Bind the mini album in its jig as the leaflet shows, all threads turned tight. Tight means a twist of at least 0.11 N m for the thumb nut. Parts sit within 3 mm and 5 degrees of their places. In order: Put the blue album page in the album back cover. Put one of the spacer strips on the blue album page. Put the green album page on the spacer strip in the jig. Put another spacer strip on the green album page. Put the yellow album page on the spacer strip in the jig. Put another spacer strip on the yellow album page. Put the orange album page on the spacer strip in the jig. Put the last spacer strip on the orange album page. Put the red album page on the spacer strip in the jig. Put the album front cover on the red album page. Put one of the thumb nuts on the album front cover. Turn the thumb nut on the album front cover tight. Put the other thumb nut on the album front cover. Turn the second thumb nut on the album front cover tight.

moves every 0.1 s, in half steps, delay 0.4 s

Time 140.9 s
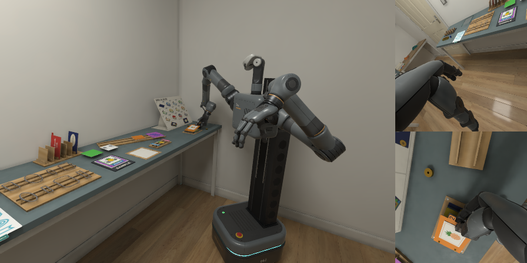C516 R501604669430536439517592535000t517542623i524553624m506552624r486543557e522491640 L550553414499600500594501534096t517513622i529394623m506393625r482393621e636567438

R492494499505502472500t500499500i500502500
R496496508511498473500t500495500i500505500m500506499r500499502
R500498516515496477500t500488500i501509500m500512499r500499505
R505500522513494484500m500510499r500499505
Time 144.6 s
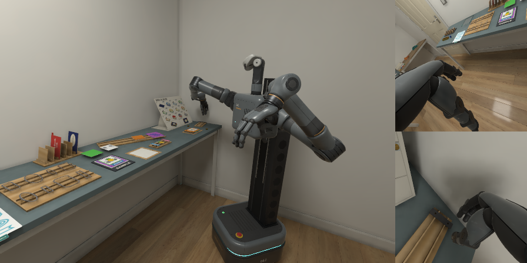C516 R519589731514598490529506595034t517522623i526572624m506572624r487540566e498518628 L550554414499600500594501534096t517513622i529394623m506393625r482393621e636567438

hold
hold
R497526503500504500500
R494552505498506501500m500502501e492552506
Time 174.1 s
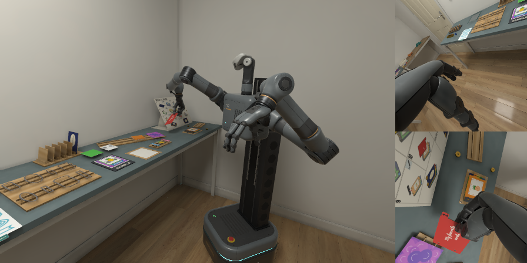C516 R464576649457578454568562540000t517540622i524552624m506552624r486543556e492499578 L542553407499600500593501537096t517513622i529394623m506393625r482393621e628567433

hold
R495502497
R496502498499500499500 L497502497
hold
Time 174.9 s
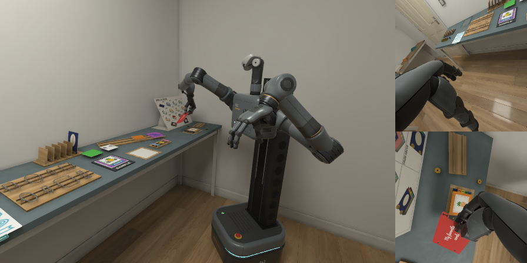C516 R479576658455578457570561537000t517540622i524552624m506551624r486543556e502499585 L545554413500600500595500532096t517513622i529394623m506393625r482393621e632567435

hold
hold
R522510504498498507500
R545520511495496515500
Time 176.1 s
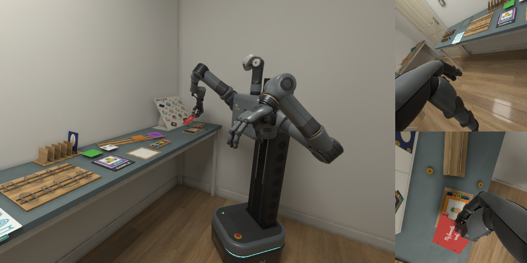C516 R496582662442563448553577535000t517540622i524552624m506551624r486543556e506492599 L545554413499600500595501531096t517513622i529394623m506393625r482393621e632567434

R559532512495492521500e540520590
R549532510496494517500
R531534505
R513532502500500503500
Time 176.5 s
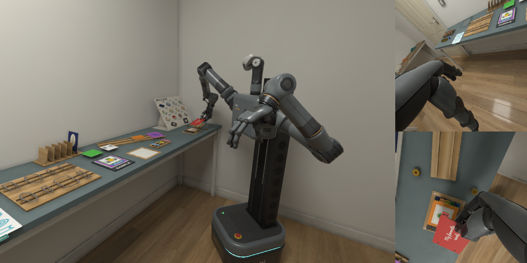C516 R513590666434545440532589531000t517540622i524552624m506551624r486543556e514489624 L545554413499600500595501531096t517513622i529394623m506393625r482393621e632567434

R501520499
R499506499500500500500
hold
hold
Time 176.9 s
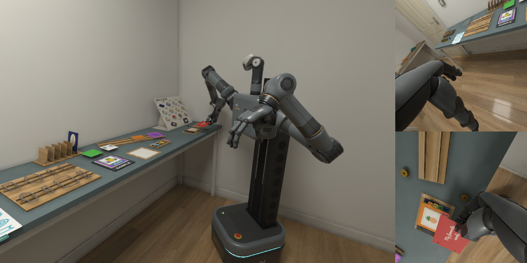C516 R524598668431534435519594529000t517540622i524552624m506551624r486543556e522495641 L545553413499600500595501531096t517513622i529394623m506393625r482393621e632567435

R473500503501500499500
R443502505506500498500
R426504504509500498500
R425502503509500498500t506532482i498479488m500485491
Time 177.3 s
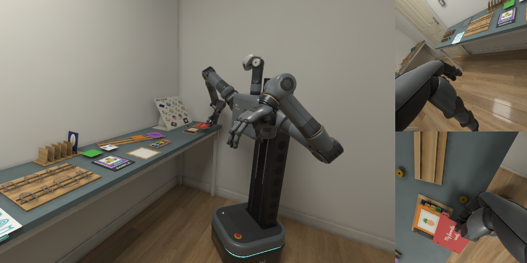C516 R524599668431533436519594529000t517540622i524552624m506551624r486543556e522495642 L545554413499600500595501531096t517513622i529394623m506393625r482393621e632567435

R435502502506500498500
R446502502504500499500e493494483
R462506502
R474508501503500500500
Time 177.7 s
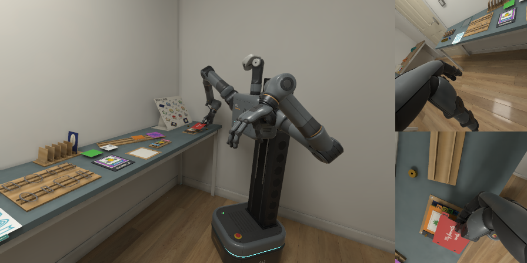C516 R510600669432538437520592533000t517540622i524552624m506551624r486543556e518493636 L545554413499600500595500531096t517513622i529394623m506393625r482393621e632567435

R489508499
R497508500
R500508500
R500506500
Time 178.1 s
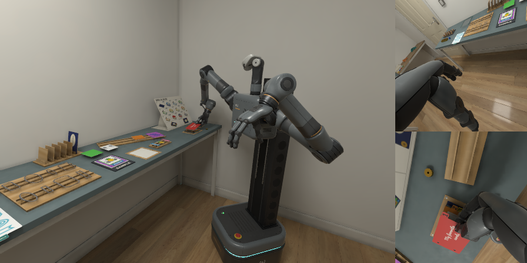C516 R501601669432539438521591535000t517540622i524552624m506551624r486543556e517493634 L545554413499600500595501531096t517513622i529394623m506393625r482393621e632567435

R500506500
R500506500
R500506500
R500504500
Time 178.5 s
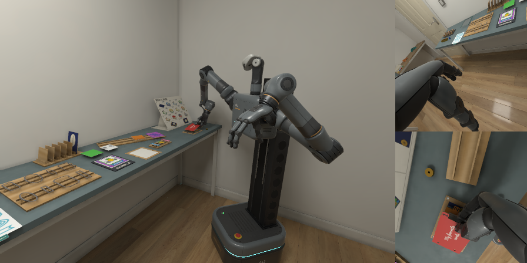C516 R500603669432540438521591536000t517540622i524552624m506551624r486543556e517493634 L545553413499600500595501531096t517513622i529394623m506393625r482393621e632567434

R500502500
hold
hold
R500500500500500497500t503517493i499489495m500492496
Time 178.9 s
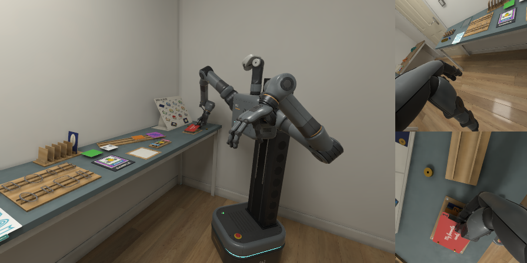C516 R500604669432540438521591536000t517540622i524552624m506551624r486543556e517494635 L545553413499600500595501531096t517513622i529394623m506393625r482393621e632567434

R499498499500502494500t501500500i500499500m500499500
R497496500502502490500t500499500i500501500m500501500
R494492500504502486500t500499500i500502500m500502500
R494490500505502479500t500499499m500502499
R494490502506502476500t500498500i500502500m500502500
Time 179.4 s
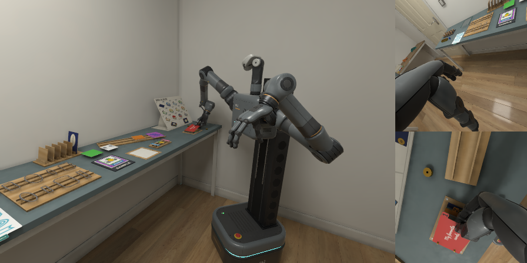C516 R500604669433541438522591536000t517540622i524552624m506552624r486543556e517494635 L545553413499600500595501531096t517513622i529394623m506393625r482393621e632567434

R498492510511498477500t500491500i501509500m500511500r500498504
R503496519515494478500t500491501i501510500r500497506e475508463
R508500525515492481500t500494501r500498507e480510475
R511498525515492484500i500504501r500499506
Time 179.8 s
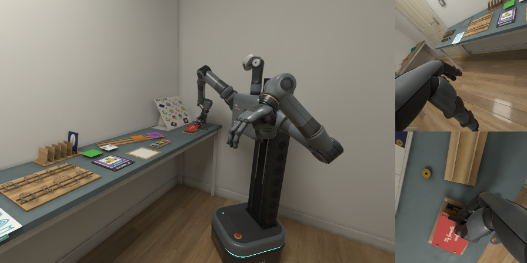C516 R499603669439553441536585539002t517537622i524555624m506555624r486543556e511494626 L545554413499600500595501531096t517513622i529394623m506393625r482393621e632567434

R516484515513494488500r500500504
R520468504510498491500
R519460497509500492500r500500501
R519462497509500492500r500500501
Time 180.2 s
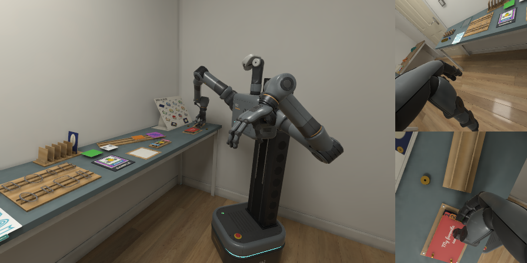C516 R501603673449566444544575548020t517529623i525564624m506565624r487540563e507496621 L545554413499600500595501531096t517513622i529394623m506393625r482393621e632567435

R516468500507500493500
R511474501506500495500e504490478
R506486500
hold
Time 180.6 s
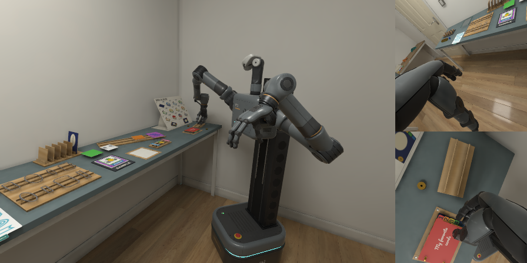C516 R506596675455574450549567556021t517528624i525566625m506565624r487540566e505495611 L545554413499600500595501531096t517513622i529394623m506393625r482393621e632567435

R500500500
hold
R497498500
R483484496506504495500
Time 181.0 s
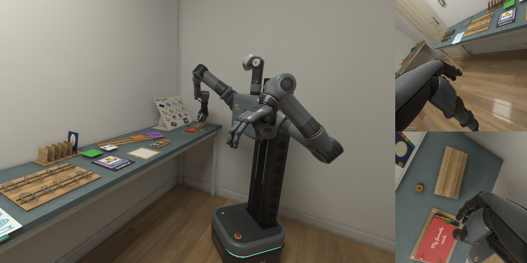C516 R507592675457577452551564557021t517528624i525566625m506565624r487540567e505493608 L545554413499600500595501531096t517513622i529394623m506393625r482393621e632567434

R465470494513510491500
R447458488519514488500
R439450485522514486500
R436448488524516484500e488538409
R440450489522516486500e493540423
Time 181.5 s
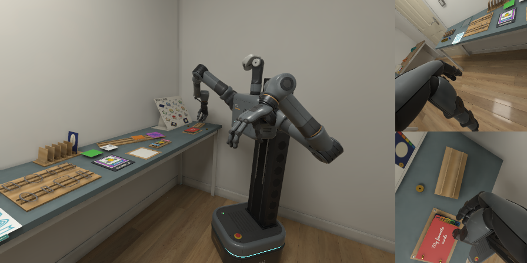C516 R505590675458579455554561558021t517528624i525566625m506565624r487540567e503495601 L545553413499600500595501531096t517513622i529394623m506393625r482393621e632567434

R447458491521514487500e495540440
R454464490518512490500
R461472492512508492500
R472478495510506494500
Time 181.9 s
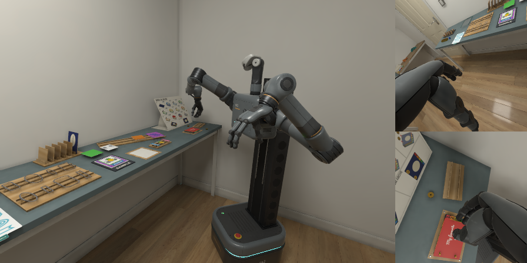C516 R492580673463590475566544560021t517528624i525566625m506565624r487540567e501503582 L545554413499600500595500531096t517513622i529394623m506393625r482393621e632567434

R485488498
hold
hold
hold
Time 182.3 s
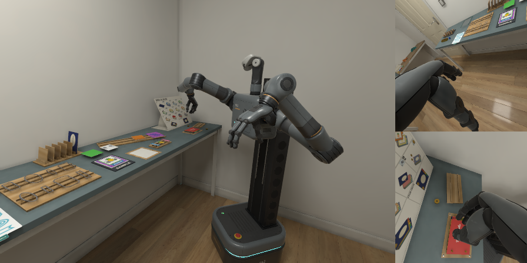C516 R484574671469594487574533559021t517528624i525566625m506565624r487540567e500509575 L545554413499600500595500531096t517513622i529394623m506393625r482393621e632567434

B502500502
B509500509
B520500518
B531501524
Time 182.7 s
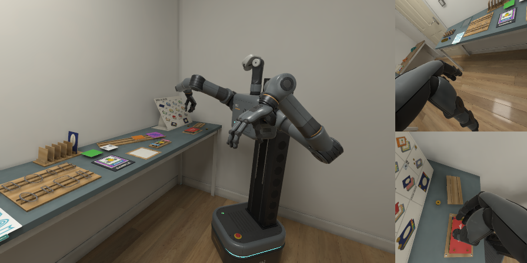C516 R482572671470595490575530559021t517528624i525566625m506565624r487540567e500510574 L545554413499600500595501531096t517513622i529394623m506393625r482393621e632567434

B540500525
R493502498 L496502498 B548500531
L500500500 B555501540
B561501550
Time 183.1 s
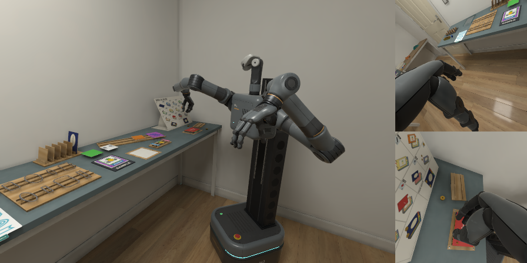C516 R473572665470595488572531563021t517528624i525566625m506565624r487540567e495510568 L549553410499600500593501536096t517513622i529394623m506393625r482393621e633567435

R498498494 B565502554
B567502557
B566502559
B565502557
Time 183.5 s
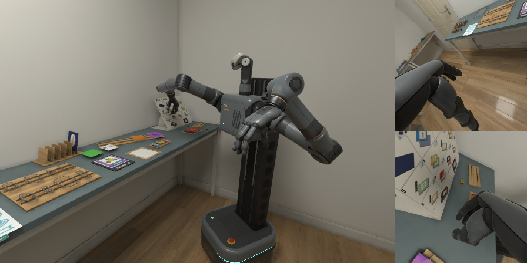C516 R437572637472595484563530572021t517528624i525566625m506565624r487540567e470510540 L547553395499600500588501548096t517513622i529394623m506393625r482393621e628568431

B563502557
B559501554
B552501548
B545501543
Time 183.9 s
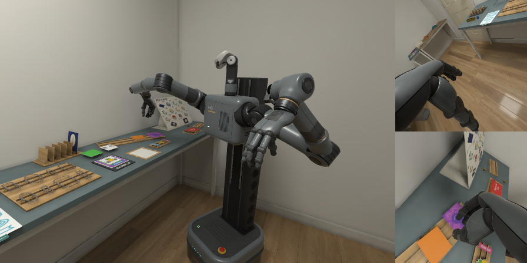C516 R403572600475595481551530581021t517528624i525566625m506565624r487540567e453510514 L549554378500600500579500561096t517513622i529394623m506393625r482393621e624568427

B536500536
B525500525
B516500516
R503500508 L499496504
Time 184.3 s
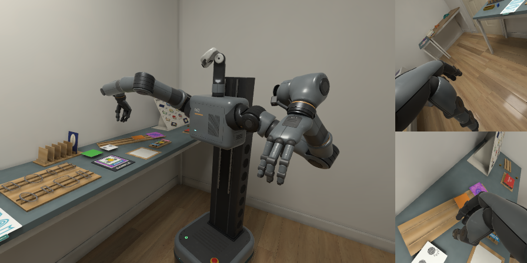C516 R372572553479595477536530588021t517528624i525566625m506565624r487540567e435510475 L554554360500600500567500574096t517513622i529394623m506393625r482393621e619568421

hold
hold
hold
L500502500
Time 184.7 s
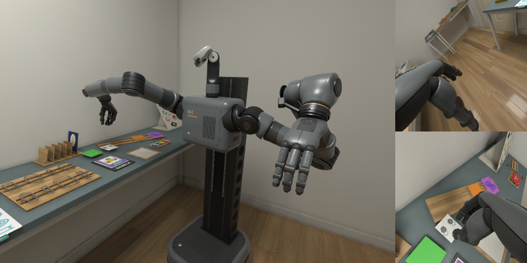C516 R363572535480595476530530591021t517528624i525566625m506565624r487540567e432510464 L558554354500600500562500578096t517513622i529394623m506393625r482393621e619567420

R498500498
hold
hold
hold
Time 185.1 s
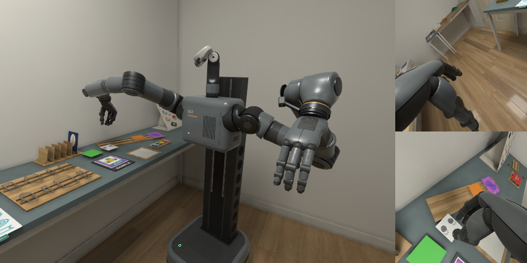C516 R364572536480595475530530590021t517528624i525566625m506565624r487540567e432510464 L558553355499600500562501578096t517513622i529394623m506393625r482393621e619567420

hold
R488494484506504501500
R473488470514510502500
R461482455521514503500
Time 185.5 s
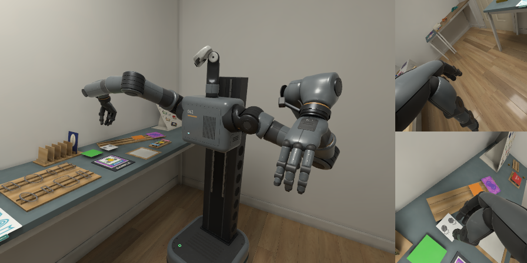C516 R364572536480595475530530591021t517528624i525566625m506565624r487540567e432510464 L558554355500600500562501578096t517513622i529394623m506393625r482393621e619568420

R454480448525516502500e503544481
R451478442525518502500e498542488
R447478443525518504500e489542496
R444486451525516502500e477542505
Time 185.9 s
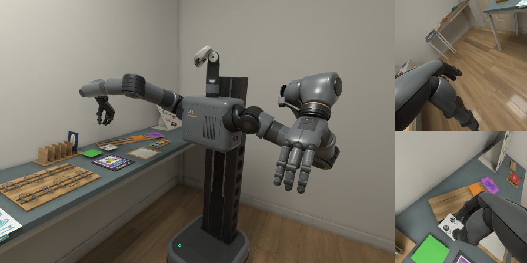C516 R361571533479596481533526591021t517528624i525566625m506565624r487540567e433514462 L558553355500600500562501578096t517513622i529394623m506393625r482393621e619568420

R442494462521514503500e462534518
R445510482512510502500
R448522502
R457526510
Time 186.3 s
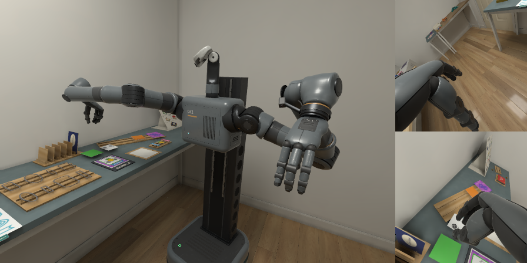C516 R349566520475597505545507589021t517528624i525566625m506565624r487540567e431526460 L558554355499600500562501578096t517513622i529394623m506393625r482393621e619568420

R469520511
R485510506
hold
R500500500
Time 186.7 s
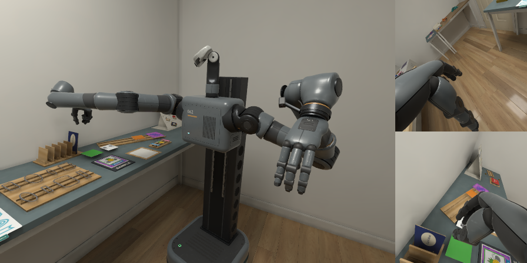C516 R337568518475596515551500586021t517528624i525566625m506565624r487540567e422531466 L558554355499600500562501578096t517513622i529394623m506393625r482393621e619568420

hold
R498502502t500503500i500496500m500498501
R485512508t500505500i500495500m500496501
R474522514m500495500
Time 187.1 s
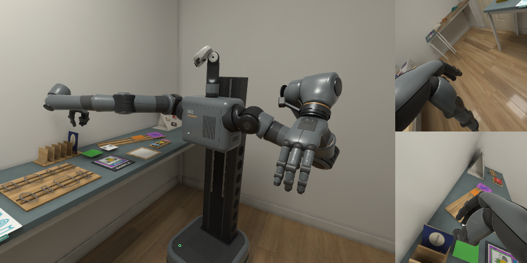C516 R334570519475596514551501586021t517528624i525566625m506565624r487540567e420532467 L558554355500600500562501578096t517513622i529394623m506393625r482393621e619568420

R470532515t501509498i500494498m500496498r500500499e473514526
R471536510t500501500i500499500m500499500r500500501e479512523
R478538503r500500501
R484538498502498500500r500500501
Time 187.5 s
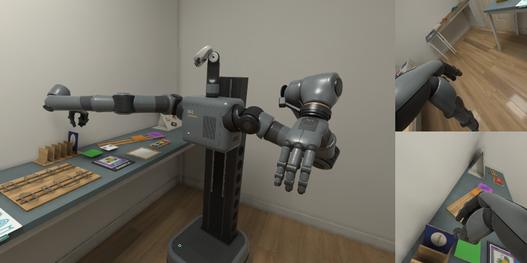C516 R331573520475596514551501586013t517532624i525561625m506562625r487540567e417534470 L558554355499600500562501578096t517513622i529394623m506393625r482393621e619568420

R490534497
R493528497r500500499
R498514498
R500504498
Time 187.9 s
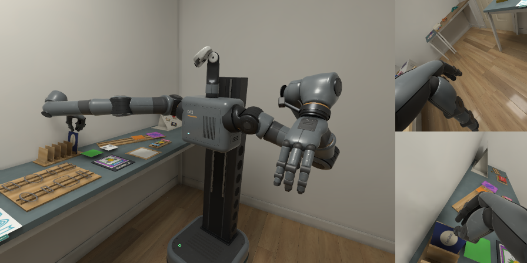C516 R326581521475596515550500586010t517534623i525560625m506561625r487540567e413537474 L558554355500600500562501578096t517513622i529394623m506393625r482393621e619568420

hold
hold
Rt500502500i500496500m500496500
Rt500505500i499494500m500494500
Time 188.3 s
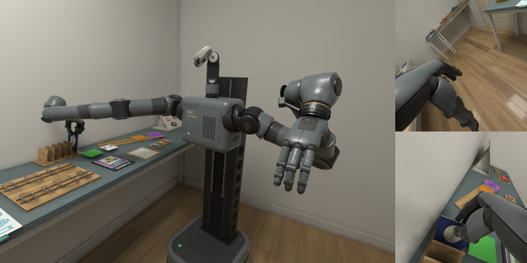C516 R325585521475596515550500587011t517534623i525560625m506561625r487540567e413540475 L558554355500600500562501578096t517513622i529394623m506393625r482393621e619568420

Ri499493499m500494499
Rt500505500i499494499m500494499
Rt500503500
Rt501514495i499493497m500494497r500500499
Rt504528486i499486493m500488492r500500497
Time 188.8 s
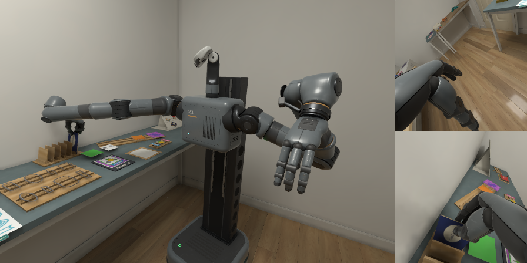C516 R325585521475596515550500587003t517537624i524556625m506556625r487540566e413540475 L558554355500600500562501578096t517513622i529394623m506393625r482393621e619568420

Rt506538478i498481490m500483489
Rt506536479r500500497
Ri498480490r500500497
R502498500m500483490r500500497
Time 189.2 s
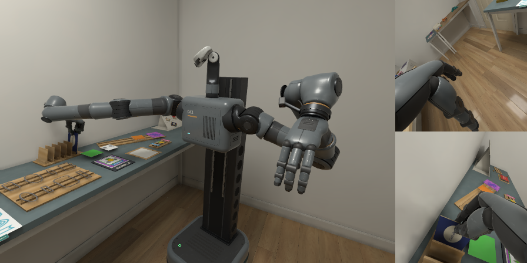C516 R325584521475596515550500587000t517538624i524553625m506553625r487540566e413540475 L558554355500600500562501578096t517513622i529394623m506393625r482393621e619568420

R518490495r500500497
R535480489
R556466480m500482489r500501497e549474448
R569458476e562468442
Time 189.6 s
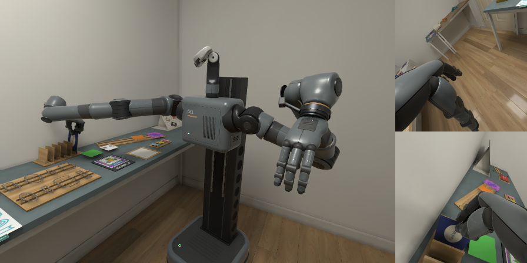C516 R325585521475596515550500587000t516541623i524553624m506553624r487540562e413540475 L558554355500600500562501578096t517513622i529394623m506393625r482393621e619568420

R581452472500502500500e569470444
R587454475498500500500r500501499e575474447
R584466492488496502500e573464457
R575482513476492503500e559454473
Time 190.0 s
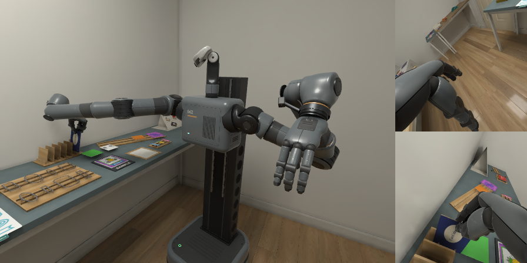C516 R334579518474596515550500587000t516541622i524553624m506553624r487541558e423535465 L558553355500600500562500578096t517513622i529394623m506393625r482393621e619567420

R559498532470490504500e539450488
R546510542466490505500e520448501
R541514545466488505500e506442513
R539514547466488505500
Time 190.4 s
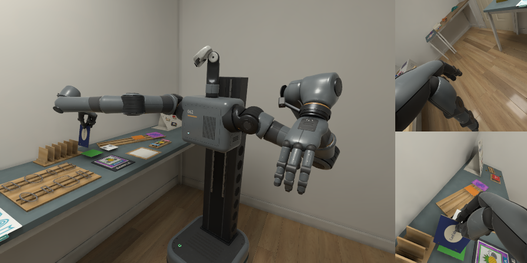C516 R349572514473596511549504587000t516541622i524553624m506553624r487542557e435530456 L558554354500600500562500578096t517513622i529394623m506393625r482393621e619568420

R541512547467488507500
R541512545465488507500
R539514543467488507500e479428550
R536514541470490504500e474432558
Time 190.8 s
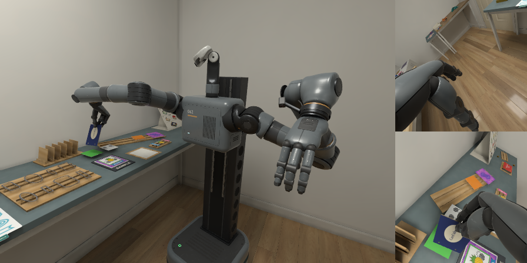C516 R361573521469594485541527587000t516541622i524553624m506553624r487542557e441518456 L558554355500600500562500578096t517513622i529394623m506393625r482393621e619568420

R532514536474490504500
R527512530477492505500
R522508525482494505500
R517506518486496502500
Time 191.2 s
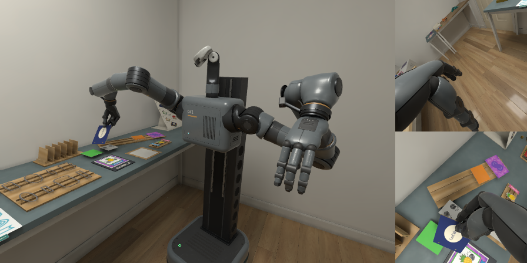C516 R369575529467585458531551580000t516541622i524553624m506553624r487542557e437504464 L558554355499600500562501578096t517513622i529394623m506393625r482393621e619568420

R509504509
R503500504498498500500
hold
hold
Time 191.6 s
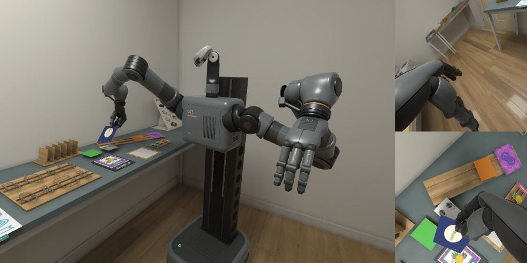C516 R376578536467574441524567571000t516541622i524553624m506553624r487542557e431493477 L558554355500600500562501578096t517513622i529394623m506393625r482393621e619568420

hold
B495500495
B485500486
B474501474
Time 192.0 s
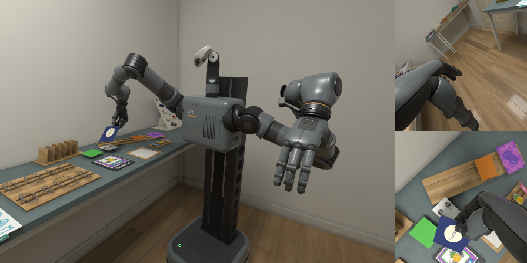C516 R377578536468573439523568569000t516541622i524553624m506553624r487542557e431492478 L558554355500600500562501578096t517513622i529394623m506393625r482393621e619568420

L503496508 B464501463
B456502455
R501500506t507534480i498479489r500501499 B448503449
L500500500 B441503443
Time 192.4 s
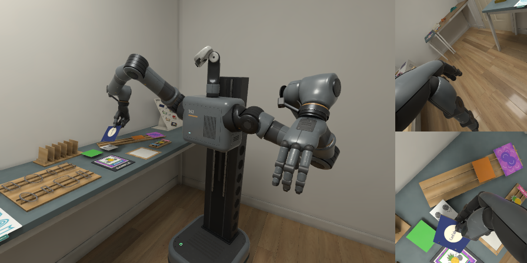C516 R381578545466573441525568569000t516541622i524553624m506553624r487542557e434492486 L557554357500600500564500576096t517513622i529394623m506393625r482393621e620568422

B437504441
B434504439
B433505437
B432504438
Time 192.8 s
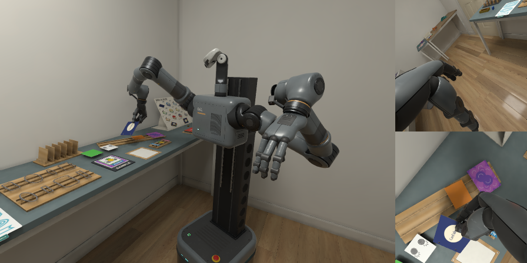C516 R399578577459573445534568565000t517541622i524553624m506553624r486543556e442492507 L550554369500600500574500568096t517513622i529394623m506393625r482393621e621567424

B435504441
B439504445
B444504449
B451503456
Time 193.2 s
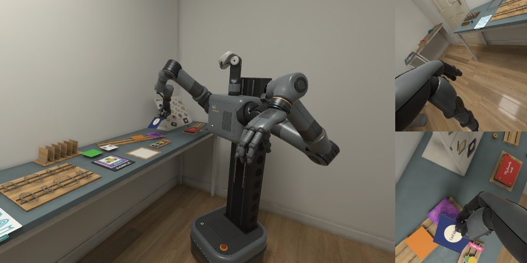C516 R441578626448573455546568556000t517541622i524553624m506553624r486543556e471492552 L544554391500600500586500551096t517513622i529394623m506393625r482393621e625567430

R498500497 B459502466
B468502474
R496500495 L499502496 B478501482
R493500495 B489501491
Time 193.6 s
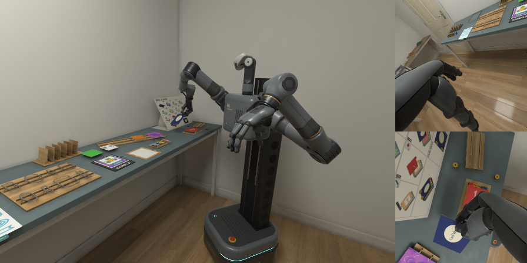C516 R479578656441572464555568548000t517541622i524553624m506553624r486543556e496492578 L543553407499600500593501536096t517513622i529394623m506393625r482393621e629567433

hold
hold
hold
hold
